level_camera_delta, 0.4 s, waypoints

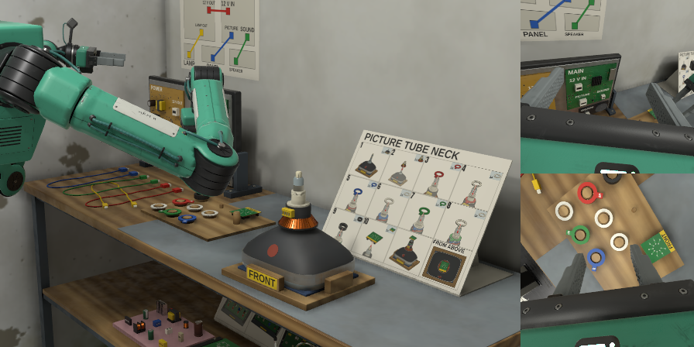R -152 447 1978, -9 94 34, 97 0 25, 59. L -402 240 2257, 99 10 13, 13 2 -99, 110. Base. Camera 637, 0 25 97, 100 0 0

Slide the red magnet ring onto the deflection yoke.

R436580613502447499500 L500500501500500500500 B500500500
